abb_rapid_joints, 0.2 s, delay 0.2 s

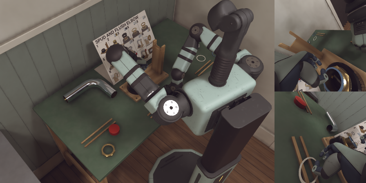R joints 97 -4 46 116 32 46 -24, 349 59 800, -1 0 -100, 78 63 -1, 7, tips 15 25 90, 15 54 91, 5 37 63, -8 33 56. L joints 115 16 27 87 -5 -33 -82, 512 64 911, -7 2 -100, -8 100 3, 6, tips 15 -26 90, 15 -53 91, 6 -37 62, -8 -34 55. Torso joints 754. Base. Camera -351 591 2013, 54 -31 -79, -50 -86 0
T_ROB_R: MoveAbsJ [96.8,-3.9,46.1,116.0,31.7,46.0,-23.9], vmax, fine, tool0;
T_ROB_R: g_MoveTo 7.4;
T_ROB_R: Set_thumb [14.9,25.5,90.3];
T_ROB_R: Set_index [14.6,54.2,91.4];
T_ROB_R: Set_middle [5.1,36.7,62.8];
T_ROB_R: Set_ring [-8.2,33.5,56.0];
T_ROB_L: MoveAbsJ [115.3,15.6,27.3,86.6,-5.4,-32.9,-82.1], vmax, fine, tool0;
T_ROB_L: g_MoveTo 5.7;
T_ROB_L: Set_thumb [14.9,-26.3,90.3];
T_ROB_L: Set_index [15.3,-52.7,91.4];
T_ROB_L: Set_middle [5.6,-36.6,62.1];
T_ROB_L: Set_ring [-8.2,-34.1,55.3];
Set_torso [754.5];
Set_base [0.0,0.0,0.0];

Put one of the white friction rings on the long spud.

T_ROB_R: MoveAbsJ [95.0,-4.1,43.9,114.2,28.1,46.5,-27.0], vmax, fine, tool0;
T_ROB_R: g_MoveTo 6.9;
T_ROB_R: Set_thumb [15.2,26.2,89.7];
T_ROB_R: Set_index [14.3,54.3,91.4];
T_ROB_R: Set_middle [5.0,36.8,62.6];
T_ROB_R: Set_ring [-8.2,33.4,56.0];
T_ROB_L: g_MoveTo 6.0;
T_ROB_L: Set_thumb [15.0,-26.4,90.3];
T_ROB_L: Set_index [15.3,-52.0,91.3];
T_ROB_L: Set_middle [5.6,-36.9,61.7];
T_ROB_L: Set_ring [-8.2,-34.0,55.4];
Set_base [0.0,0.1,0.0];
